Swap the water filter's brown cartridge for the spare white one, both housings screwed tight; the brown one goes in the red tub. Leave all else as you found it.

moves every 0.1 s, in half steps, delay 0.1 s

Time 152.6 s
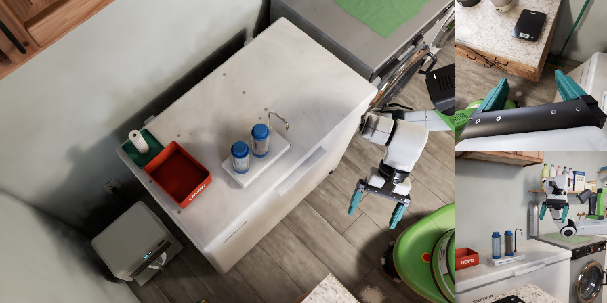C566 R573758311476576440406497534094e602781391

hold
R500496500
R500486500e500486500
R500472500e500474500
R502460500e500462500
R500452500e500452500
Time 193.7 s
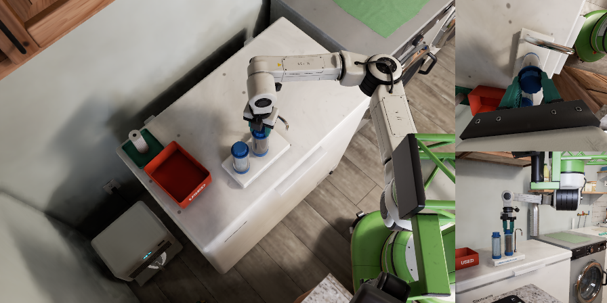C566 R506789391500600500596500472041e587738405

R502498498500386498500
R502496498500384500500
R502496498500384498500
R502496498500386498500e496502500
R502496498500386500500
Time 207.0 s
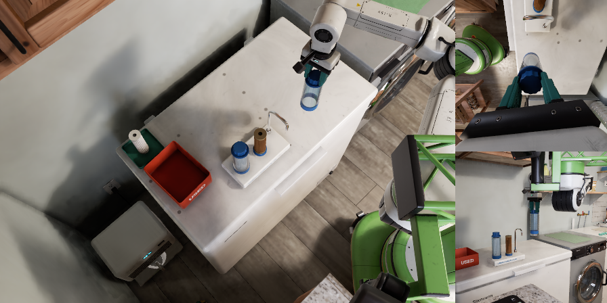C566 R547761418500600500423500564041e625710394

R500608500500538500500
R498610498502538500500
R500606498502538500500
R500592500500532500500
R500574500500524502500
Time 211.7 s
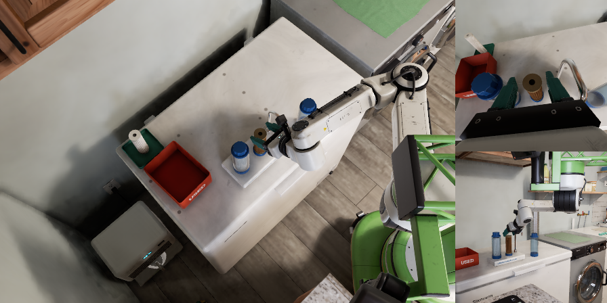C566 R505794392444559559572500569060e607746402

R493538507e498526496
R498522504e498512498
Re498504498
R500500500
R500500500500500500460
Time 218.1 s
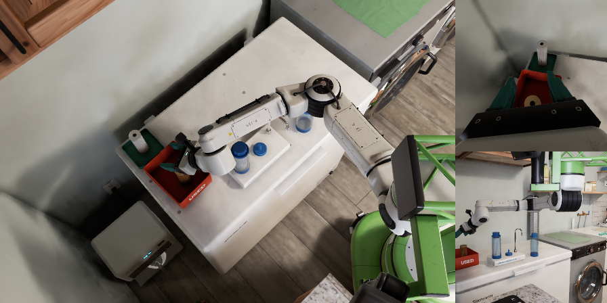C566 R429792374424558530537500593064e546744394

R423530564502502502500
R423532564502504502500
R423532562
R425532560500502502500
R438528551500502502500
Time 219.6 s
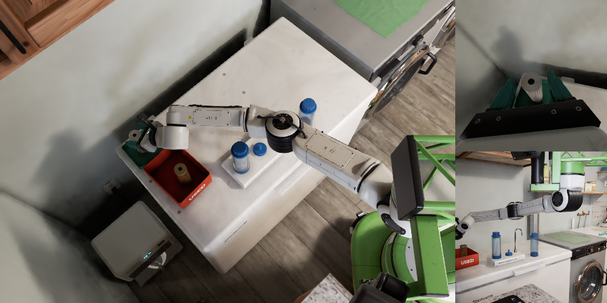C566 R397808399425557534541500591064e521753372

R496522502
hold
R502500502
R500500500500500500460
R500500500500500500460
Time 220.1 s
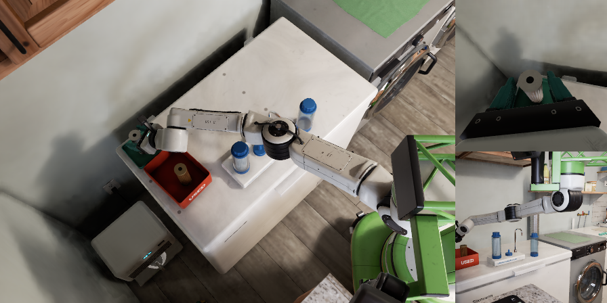C566 R396812400425557535542500591064e518756368

R500498500500500500460
hold
R500500500500500500460
R500500500500500500460
R500500500500500500460
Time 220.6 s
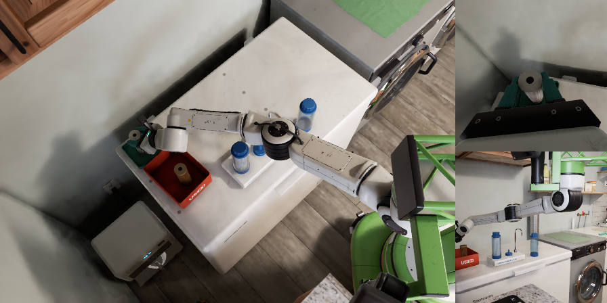C566 R396812400425557535542500591041e518756368

R502498500500500500490
R502498498500500500490
R500498500500500500490
hold
R500500500
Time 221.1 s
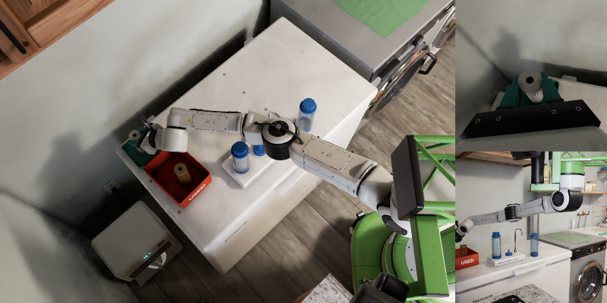C566 R396812400425557535542500591041e518756368

hold
hold
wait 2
R500466500500502500500
R500432500500504500500
R502404502500506500500
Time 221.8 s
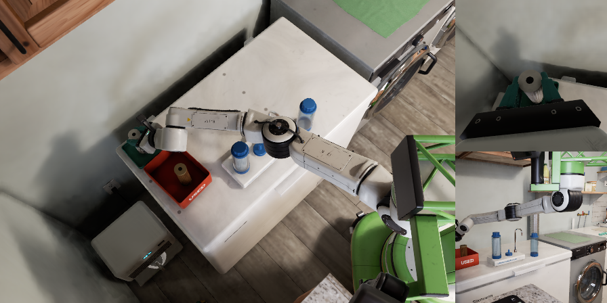C566 R395808400426557535543500590041e519755369

R504398502500508500500
R506390502500508500500
R514392505500510500500
R541410509500510500500
R569430514500510500500e560442557
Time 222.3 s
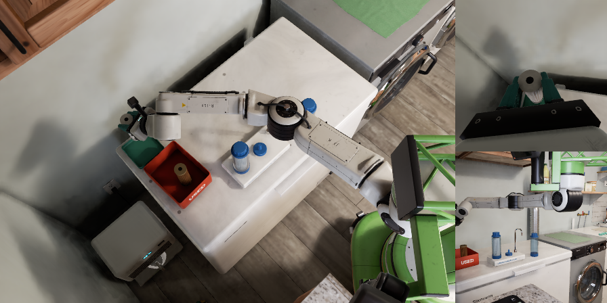C566 R398781401428557541550500587041e522740376

R593460520498510500500e579456567
R603486520498510498500
R608502525500508498500
R609504523500508500500
R609506519500508500500
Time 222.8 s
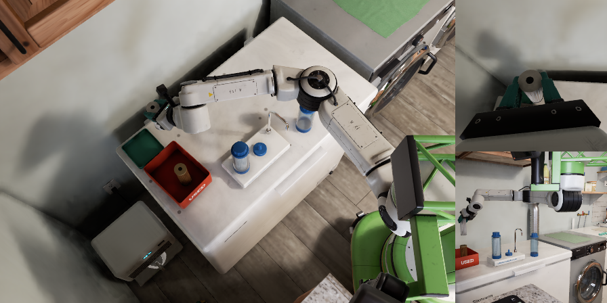C566 R423774406432557547557500582041e542730392

R609506515500508498500
R610504509498510498500
R610504501498510500500e588486525
R609506493500508500500
R610506485500508500500
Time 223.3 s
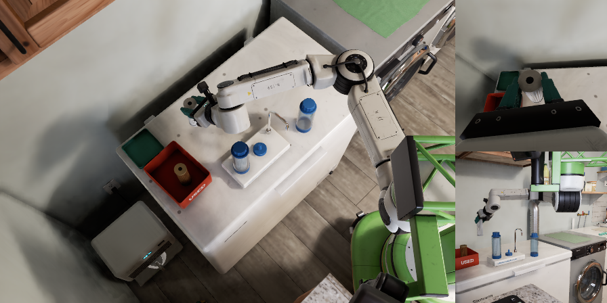C566 R452775408436557552563500578041e566727402

R606504477498508500500
R605504470498508500500
R603504466500510498500e570490506
R603506464500510498500e562486501
R603508462500508500500
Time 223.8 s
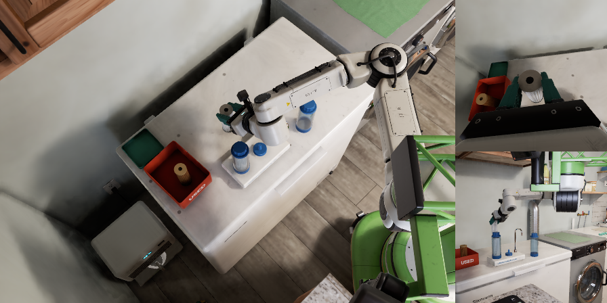C566 R480775401440557557569500572041e587726404

R601518464498508500500
R587538469498510500500
R568564473500512500500e524544500
R541570483500510500500e504548502
R521560494
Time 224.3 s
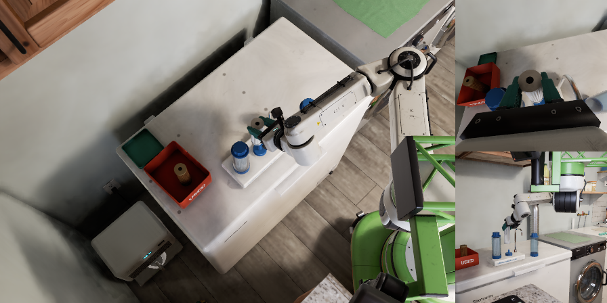C566 R503786393445557562575500566041e601730404

R506534498500502498500
R502516498
hold
hold
hold
R500508500
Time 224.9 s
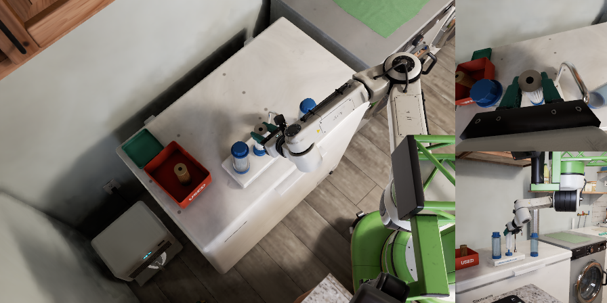C566 R504792393447557563576500565041e600736404

R500520498
R500526498
R500526500
R500528500
R500528500e498516500
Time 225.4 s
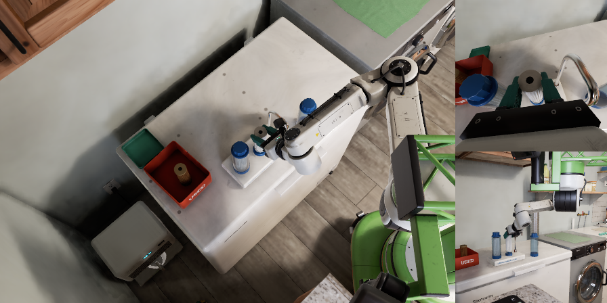C566 R504798393447557563576500565041e600740404

R500518500e496508500
Re498502500
R500502498
hold
R500502498498500500500
hold
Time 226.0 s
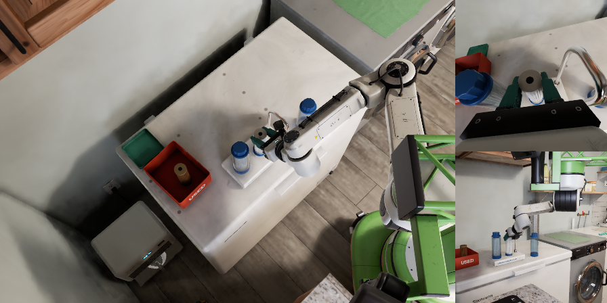C566 R504801393447557563576500565041e599742404

hold
R500502498500500500519
hold
R500502500498500500500
hold
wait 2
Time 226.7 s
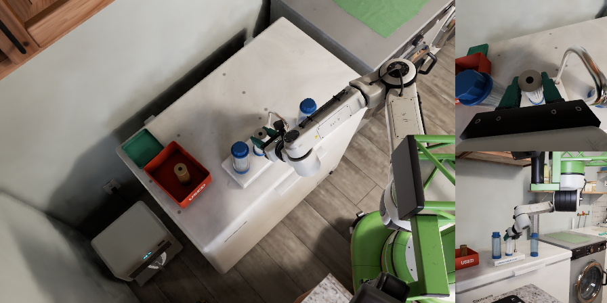C566 R504801393447557563576500565047e600742404

hold
hold
R500484498498498498500
R500458498494494496500
R500434498489488489500e518420499
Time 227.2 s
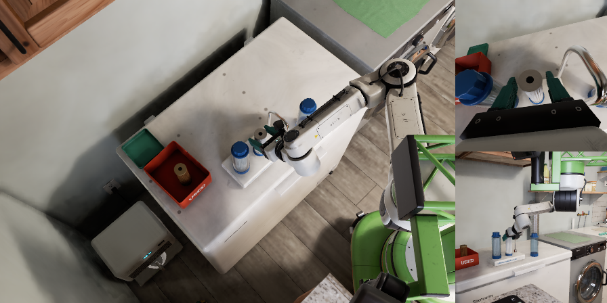C566 R504800393447558562576500565060e600742404

R500422496483482483500e525392494
R504420496482478480500
R512424501480476478500
R521438508480476476500
R531454517482476476500
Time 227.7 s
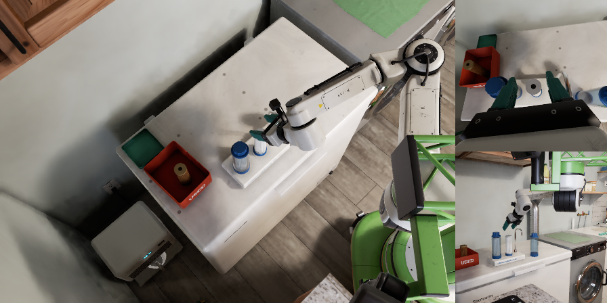C566 R506781392448573544565499576060e608717401

R544472526482476476500
R557488537484476477500
R569502544484476477500
R574512548486476475500
R578518550486476473500
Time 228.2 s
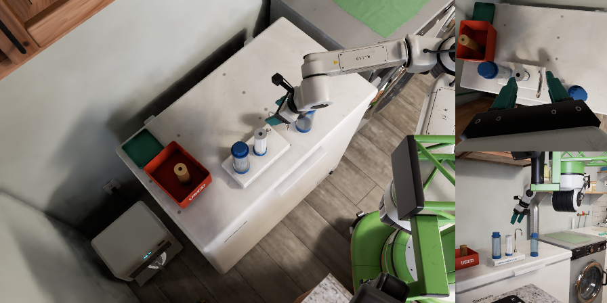C566 R518775400459588522547500588060e623709395

R580518553488476473500
R578520550490476473500
R573524546492476471500
R561534539492476471500
R552546530494476471500
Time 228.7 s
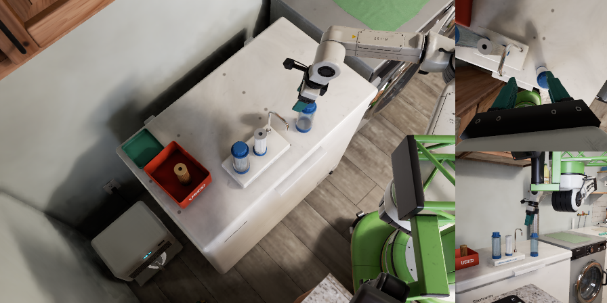C566 R538780413479598505526500596060e631713392

R536550521496478474500
R521548512498482478500
R510534505499490486500
R504516502500496494500
hold
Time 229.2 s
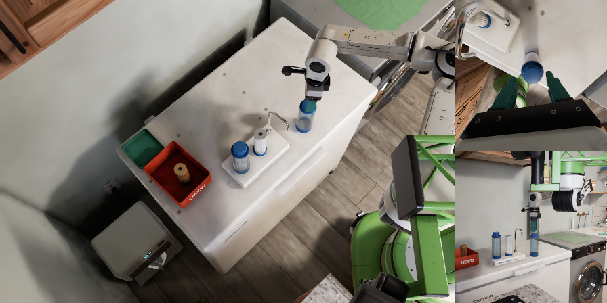C566 R547792418499600500509501600060e625716396

hold
hold
hold
R502518500
R502536500500498500500
R500540500
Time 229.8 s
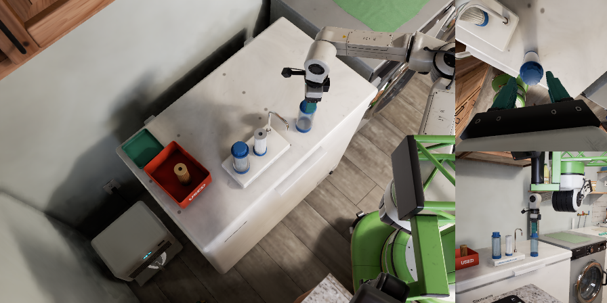C566 R547795418500600500509500600060e625717396

R500532500
R500518500
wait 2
R500500500500500500460
R500500500500500500460
R500500500500500500460
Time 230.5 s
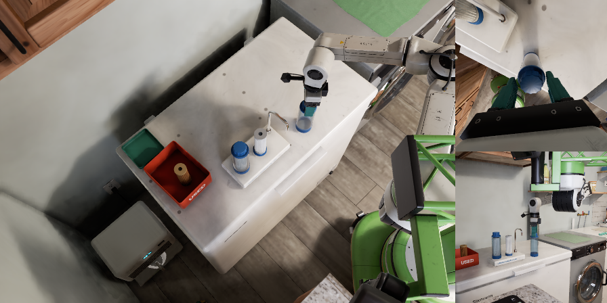C566 R547800418500600500508500600060e624721397

hold
R500498500500500500460
R500498500500500500460
R500498500500500500490
R500498500500500500490
R502498500500500500490
hold
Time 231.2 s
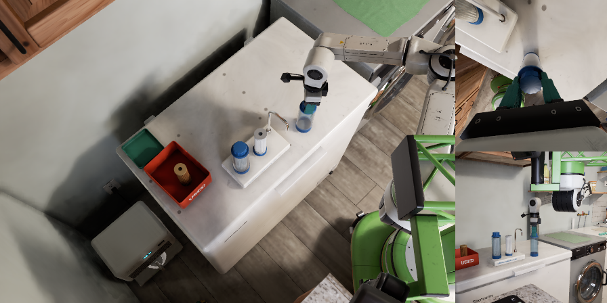C566 R547800418500600500508500600040e624721397

hold
hold
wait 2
R500468498500492500500
R500432500500484500500
R500406500500476500500
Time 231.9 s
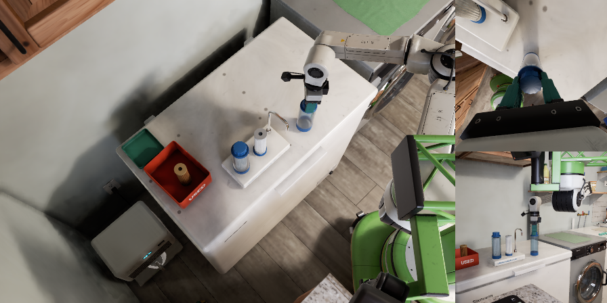C566 R547796418500600500504500600040e625719397

R500396500500470500500
R500390500500468500500
R500388500500468500500
R500390500500466500500
R498392498500466500500
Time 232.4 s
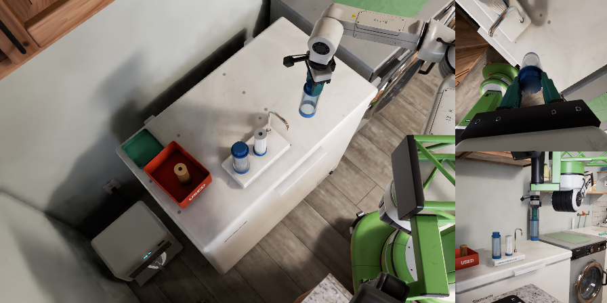C566 R547768418500600500476500597040e626706393

R489396493500466500500e486476497
R477402486500464500500e475492508
R456422472500462500500
R437442459500464500500
R420462447500464498500
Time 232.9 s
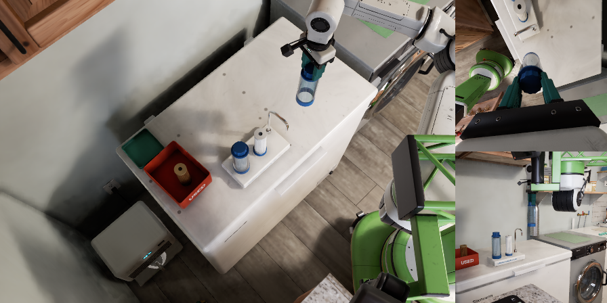C566 R542745415499600500449500586040e621699392

R412476443500466500500
R409482440500468500500
R411486441500468500500
R414498443500466500500
R424516450500464502500
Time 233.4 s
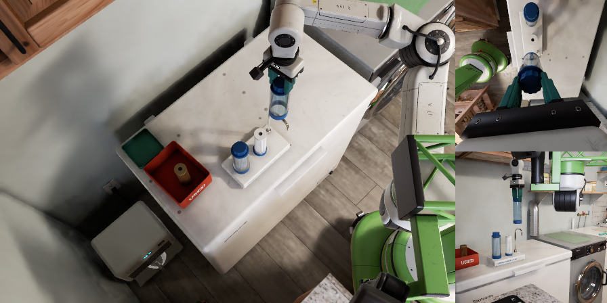C566 R517738399501600500423501563040e600695396

R441542461500462502500
R462566475500464500500
R481570486500470500500
R494560496500478500500
R498534498500488502500
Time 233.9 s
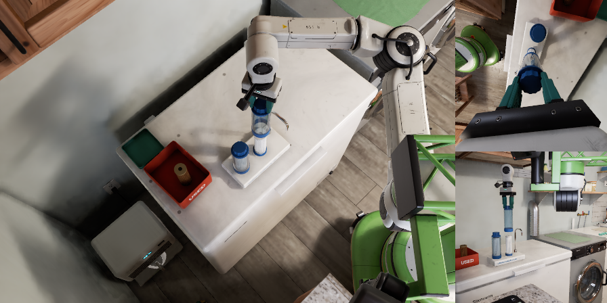C566 R506752391500600500407500537040e587702399

hold
hold
hold
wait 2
R502516502
R502534502
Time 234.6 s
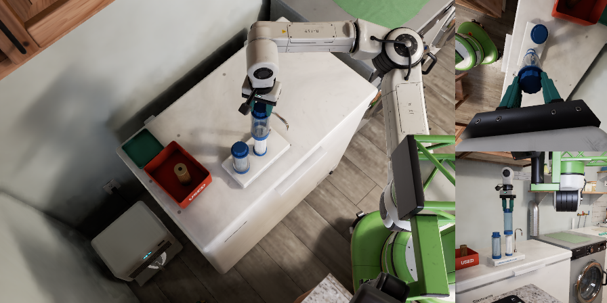C566 R506755391500600500406500534040e587705400

R500544500500492500500
R500546500500482500500
R500554500500474500500
R500560500500468500500
R502566498500464500500
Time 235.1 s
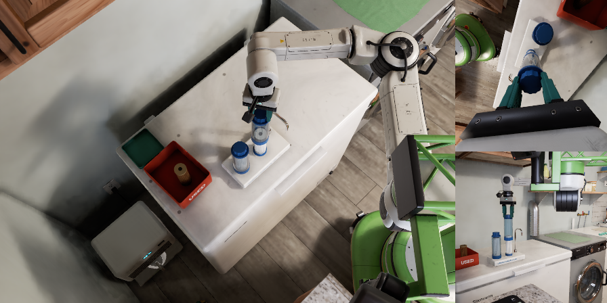C566 R506765391500600500403500526040e588712402

R502566498500462500500
R500562500500466500500
R500556500500470500500
R500542500500478500500
R500528500500488500500
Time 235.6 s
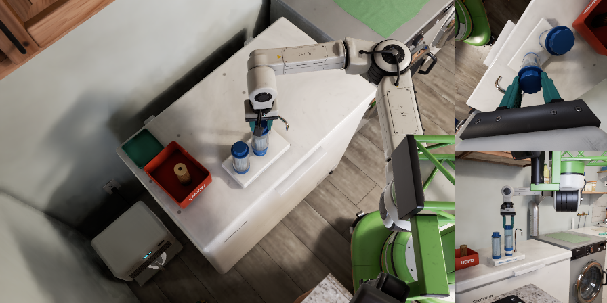C566 R506783391500600500400500491040e588723404

R500520500
R500518500
R502512500
hold
hold
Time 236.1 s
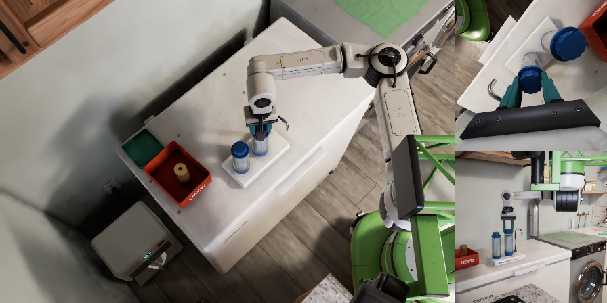C566 R506789391500600500401500486040e587726404

R502502498500546500500
R502502498500592500500
R502502498500612500500
R502502500500616500500
R502502500500616500500
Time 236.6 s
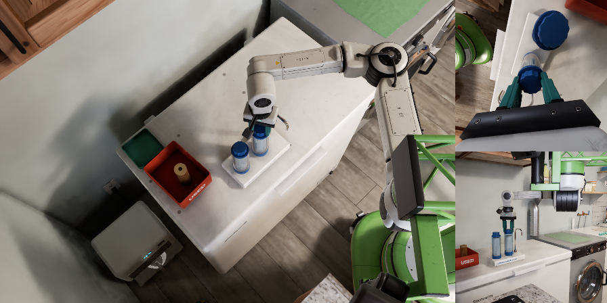C566 R506789391500600500404500528040e587725404

R502502500500616500500
R502502498500616500500
R502502498500616500500
R502500500500616500500
R502500500500616500500
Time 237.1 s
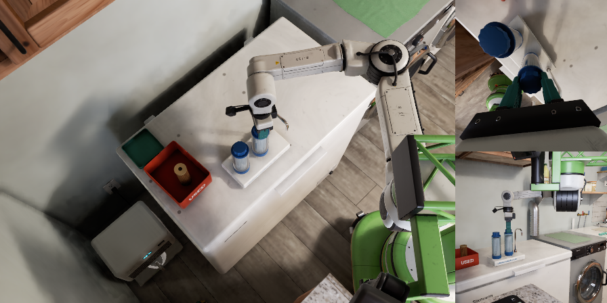C566 R506789391500600500486500599040e587722404

R502500500500616500500
R502500500500614500500
R502500500500614500500
R502500500500614500500
R502500500500614500500
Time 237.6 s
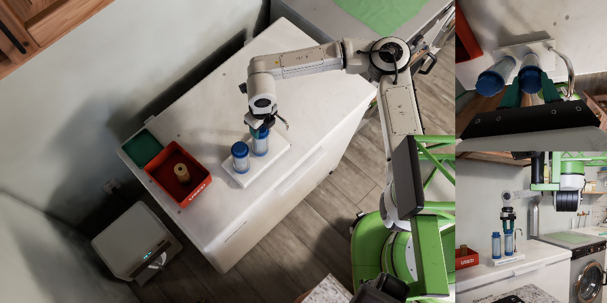C566 R506789391500600500579500561040e586718403

R502500500500614500500
R502498500500614500500
R502498500500614500500
R502498500500614500500
R502498500500608500500
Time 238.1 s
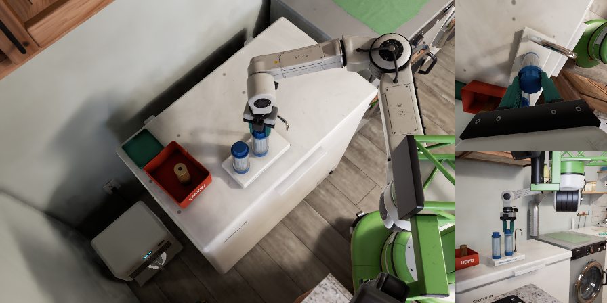C566 R506789391500600500596500473040e586713402

R502498500500568500500
R502498500500526500500
hold
hold
R502498500500500500513
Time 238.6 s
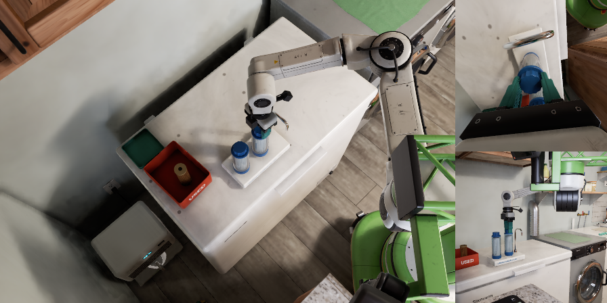C566 R506790391500600500562500421040e585710402

hold
hold
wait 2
R502498498500498500500
R500498498500490500500
R500498500500454500500
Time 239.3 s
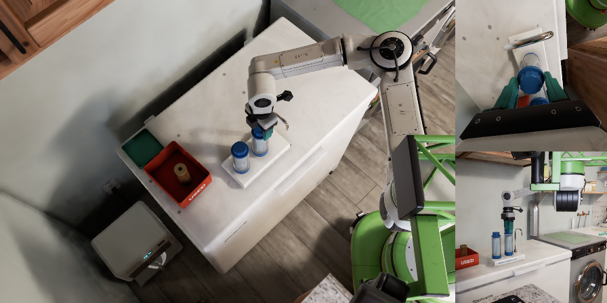C566 R506789391500600500562500421053e585710402

R500500500500416500500
R500500500500396500500
R500500500500390500500
R500500500500390500500
R500500500500390500500
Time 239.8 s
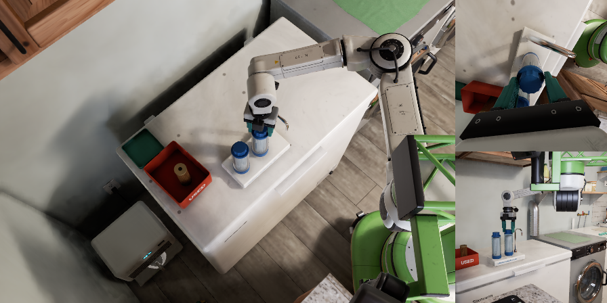C566 R506789391500600500596500472053e586713403

R500498502500390500500
R500498500500390500500
R502500500500390500500
R500500500500390500500
R500500500500390502500
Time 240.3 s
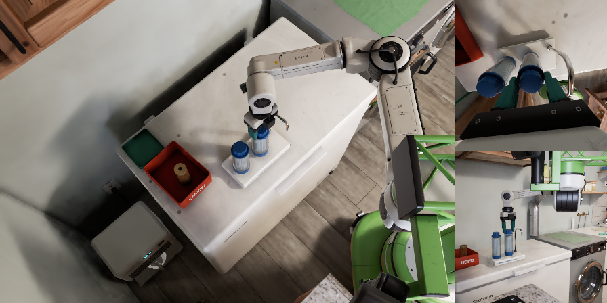C566 R506789391500600500568500574053e586718403

R500500498500390500500
R502500500500392500500
R498498500500390500500
R500498500500390500500
R500500498500390500500
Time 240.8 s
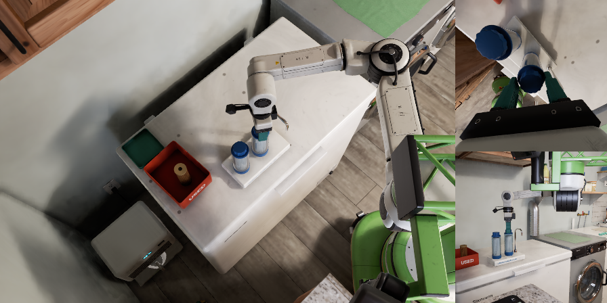C566 R506789391500600500474500597053e587721404

R500500500500390500500
R500500500500390500500
R500500500500390500500
R500500500500390500500e502518502
R500498500500392500500
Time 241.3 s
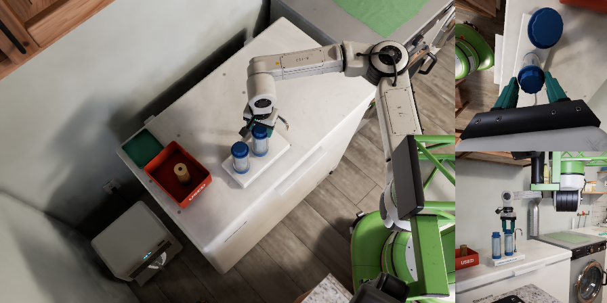C566 R506789391500600500408500539053e587723404

R500498500500392500500
R502500500500390500500
R502500500500390500500
R500500500500390500500
R500498500500398498500
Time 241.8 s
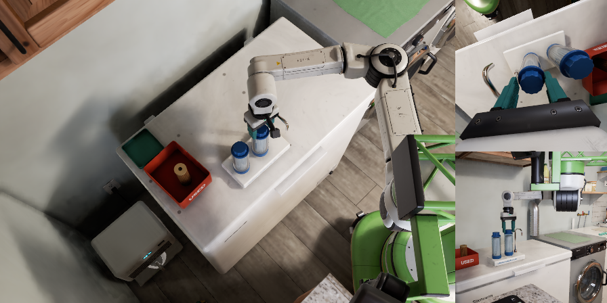C566 R506789391500600500424500435053e588727405

R500500500500434498500
hold
hold
R500498498500500500460
R500498498500500500460
R500500500500500500460
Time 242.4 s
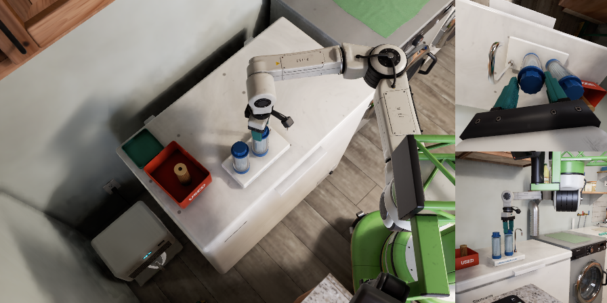C566 R506789391500600500464500407053e587727405

hold
hold
R500498500500500500460
R500498500500500500490
R500498500500500500490
